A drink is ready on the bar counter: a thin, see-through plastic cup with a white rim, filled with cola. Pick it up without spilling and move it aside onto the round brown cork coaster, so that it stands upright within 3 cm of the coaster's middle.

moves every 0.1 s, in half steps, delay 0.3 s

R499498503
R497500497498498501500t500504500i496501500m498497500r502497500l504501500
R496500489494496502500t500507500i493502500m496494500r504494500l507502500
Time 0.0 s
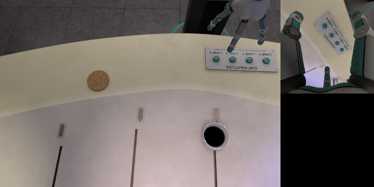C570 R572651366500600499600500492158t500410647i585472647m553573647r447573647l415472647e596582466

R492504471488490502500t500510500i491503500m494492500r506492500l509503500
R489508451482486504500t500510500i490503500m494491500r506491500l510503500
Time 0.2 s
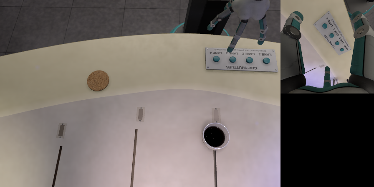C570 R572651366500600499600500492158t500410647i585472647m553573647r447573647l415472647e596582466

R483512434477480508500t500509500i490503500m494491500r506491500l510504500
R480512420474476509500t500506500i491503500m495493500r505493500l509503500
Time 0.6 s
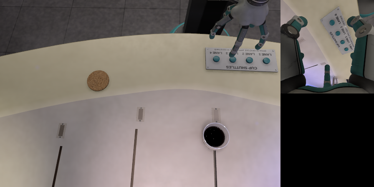C570 R571652358498599490600503501140t500422647i574476647m546563647r454563647l426476647e595582464

R479514410477474512500t500504501i487505500m491488500r509488500l513504500
R479514410479474514500t500497500i499501500m499500500r501500500l501500500
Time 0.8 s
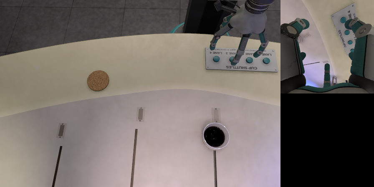C570 R569654348495598480599507510130t500426647i569477647m543559647r457559647l431478647e594583461

R478512408482474515500t500500499m500500499r500500499
R478512408484474514500t500501499l495499500
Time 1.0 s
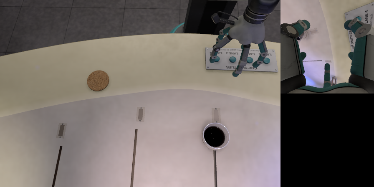C570 R566655338493596472597512518129t500427647i569478647m543559647r457559647l431478647e593585456

R479512410486476514500
R479514410488476515500
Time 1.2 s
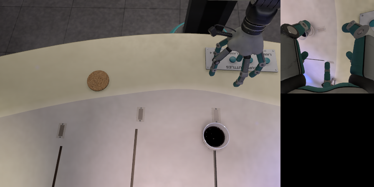C570 R564657328492593465595519527121t500427647i563480647m539554647r461554647l437479647e592587450

R478514408490476514500
R478518408492476513500
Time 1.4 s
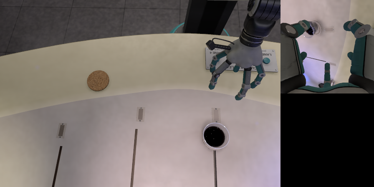C570 R562658318491591460591525535125t500428647i567479647m541557646r459557646l433478647e591589444

R479520416494478513500
R482522430496480512500
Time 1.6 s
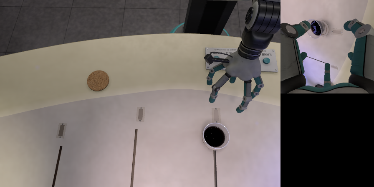C570 R560660308490589456586531542125t500429647i567479647m541557646r459557646l433479647e589593436

R487518450497486510500
R491514469498490507500
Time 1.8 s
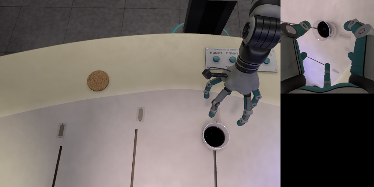C570 R558662298490588453580535548125t500429647i567479647m541557646r459557646l433479647e587599428

R497508486
hold
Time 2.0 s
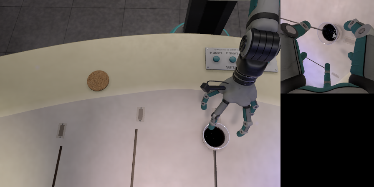C570 R556665290489587452575539553125t500429647i567479647m541557646r459557646l433479647e586605421

hold
R499496503
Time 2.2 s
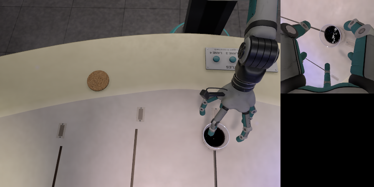C570 R556666287489587452573540556125t500429647i567479647m541557646r459557646l433479647e585609418

hold
R499500503t500505500i499500499m498497500r502497500l501500499
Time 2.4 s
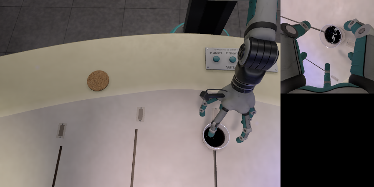C570 R556667287489587451573541556125t500429647i567479647m541557646r459557646l433479647e585609417

R498504501t500507500i496501499m497495500r503495500l504501499
R497512497i496501500l504501500
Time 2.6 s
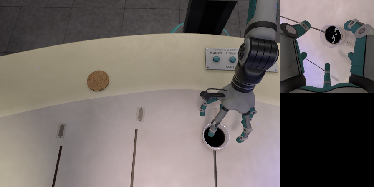C570 R556666287489587451573541555125t500429647i567479647m541557646r459557646l433479647e585609418

R497524491i495501500l505501500
R495536485t500506500i487504500m492489500r508489500l513504500
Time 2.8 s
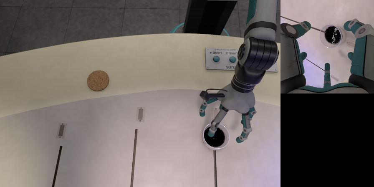C570 R556667287489587451573541555124t500430647i567479647m541557646r459557646l433479647e585609417

R495546480t500497500i498500500m499499500r501499500l502501500
R495552480t500499500
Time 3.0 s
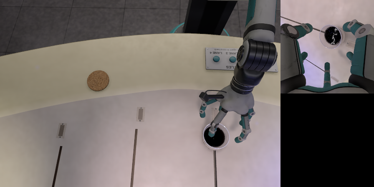C570 R555669286489587451573541555114t500435647i564479646m539553646r461553646l436479646e585610417

R496556482i504499500
R495554485
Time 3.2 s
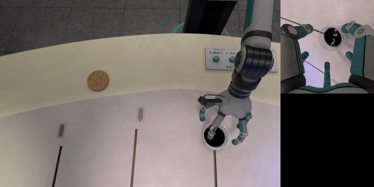C570 R555673284489587451573541555106t500438647i558481646m536549646r464549646l442481646e584612415

R497550491
R496542495
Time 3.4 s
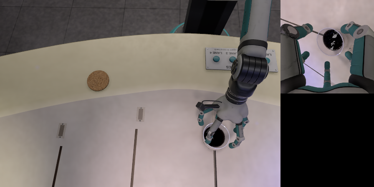C570 R555679282489587451573541555110t500435647i560480647m537550646r463550646l441481647e584616412

R498530501
R499516503
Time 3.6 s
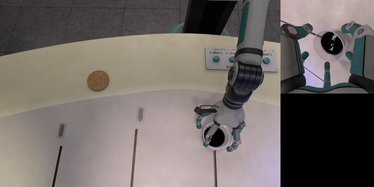C570 R554685280489587451573541555111t500436647i560480647m537551646r463551646l440481646e583619410

hold
R501500502
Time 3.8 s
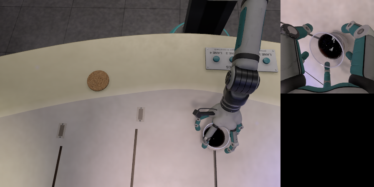C570 R554690279489587451573541555112t500436647i560480647m537551646r463551646l439481646e583621409

hold
hold
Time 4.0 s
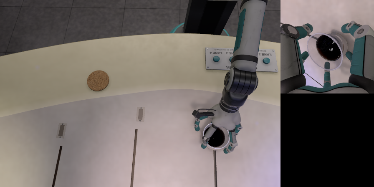C570 R554691279489587451573541555112t500436647i561480647m537551646r463551646l439481646e583621409

hold
hold
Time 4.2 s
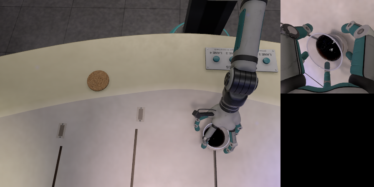C570 R554691279489587451573541555112t500436647i561480647m537551646r463551646l439481646e583621409

R497496503
R498494505
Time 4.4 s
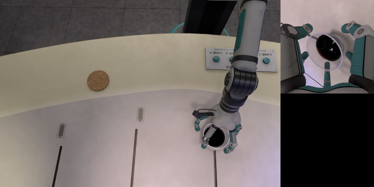C570 R554691279489587451573541555112t500436647i561480647m537551646r463551646l439481646e583621409

hold
hold
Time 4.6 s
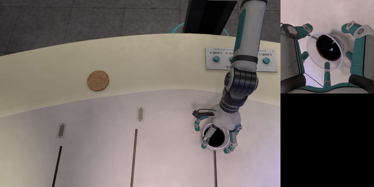C570 R554691279489587451573541555112t500436647i561480647m537551646r463551646l439481646e583621409

hold
Rt500503500i498501500m498498500r502498500l502500500
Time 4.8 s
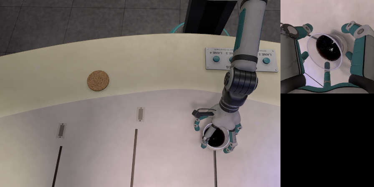C570 R554691280489587451573541555112t500436647i561480647m537551646r463551646l439481646e583621409

Rt500506500i495502500m497495500r503495500l505501500
hold
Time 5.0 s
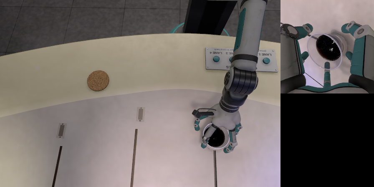C570 R554691280489587451573541555112t500436647i561480647m537551646r463551646l439481646e583621409

Rt500504500i495501500m497495500r503495500l505502500
Rt500504500i495501500m497496500r503496500l505502500
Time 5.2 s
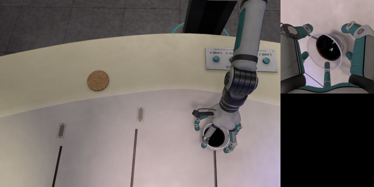C570 R554691280489587451573541555111t500436647i560480647m537551646r463551646l439481646e583621409

Rt500504500i495501500m497496500r503496500l505502500
Rt500505500i495502500m497496500r503496500l505502500
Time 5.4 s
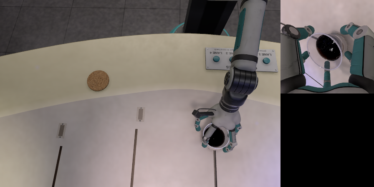C570 R554691280489587451573541555102t500441647i557482647m535547646r465547646l443481646e583621409

Rt500505500i495502500m497496500r503496500l500500501
Rt500499500i495502500m497496500r503496500l499499500
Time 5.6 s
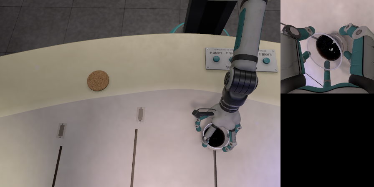C570 R554691280489587451573541555097t500443647i554482647m533545646r467545646l446482646e583621409

Rt500499500i495502500m497496500r503496500l499499500
Ri495501500m497497500r503497500
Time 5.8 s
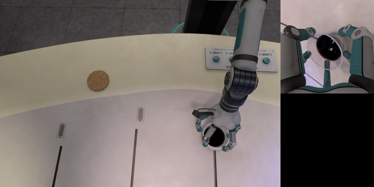C570 R554691280489587451573541555092t500445647i551483647m532543646r468543646l447483647e583621409

Ri495501500m497497500r503497500
Ri495501500m497497500r503497500
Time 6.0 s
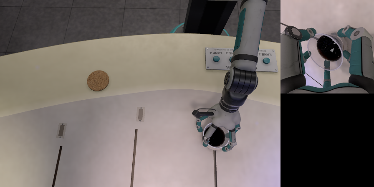C570 R554691280489587451573541555088t500445647i549484647m530541646r470541646l446483647e583621409

Ri495502500m500501500r503496500
Ri495502500m501501500
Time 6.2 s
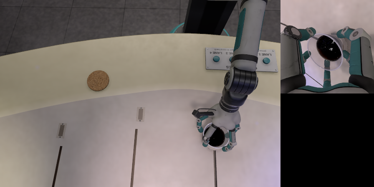C570 R554691280489587451573541555085t500445647i546485647m529539646r471539646l446483647e583621409

Ri495502500r499501500
Rt500503500i497501499m498497500r502497500l504501500
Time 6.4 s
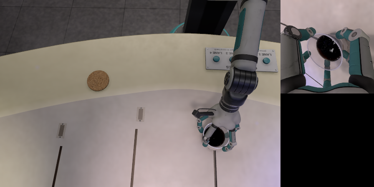C570 R554691280489587451573541555084t500445647i544485647m528539646r473538646l446482647e583621409

Rt500505499i495502498m496494499r503495499l506502499
hold
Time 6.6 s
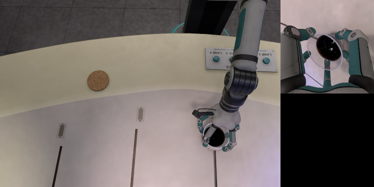C570 R554691280489587451573541555084t500445647i542486647m529539646r473537647l446482647e583621409

Ri495502499
R499494503r504495499
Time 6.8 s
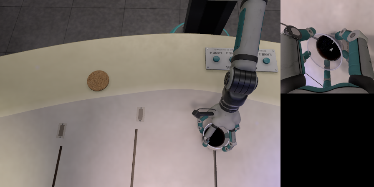C570 R554691280489587451573541555083t500445647i541487647m528538646r473537647l447483647e583621409

R499490503t500502500
R499482503
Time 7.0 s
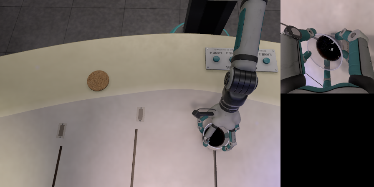C570 R554691280489587451573541555081t500447646i541487646m528538646r473537647l448483646e583621409

R498472505
R496464508
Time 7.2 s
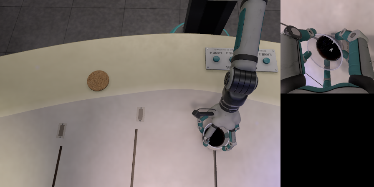C570 R554691280489587451573541555081t500447646i541487646m528538646r473537647l448483646e583621409

R491460512500502500500
R490464514
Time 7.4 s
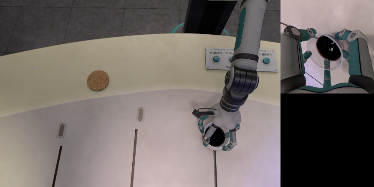C570 R554689280489587451573541555081t500447646i541487647m528537646r474536647l448483646e583620409

R490476514
R493486511
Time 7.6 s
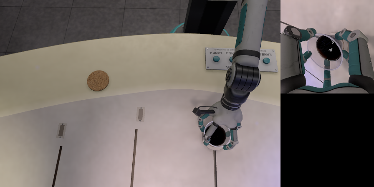C570 R553685280489586451573541555081t500446646i541487647m528537646r474536647l448483646e583619410

hold
hold
